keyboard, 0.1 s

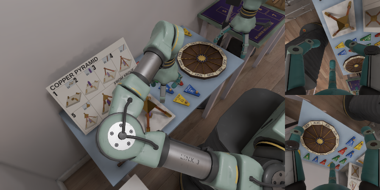R 381 631 664, 0 100 0, -74 0 -67, 142, tips 0 -82 147, 71 41 147, -71 41 147. L 38 577 387, -1 100 -1, -80 0 60, 70, tips 0 43 146, 37 -21 146, -37 -21 146. Base. Camera 876, -6 84 53, 100 7 0

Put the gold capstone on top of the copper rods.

esc
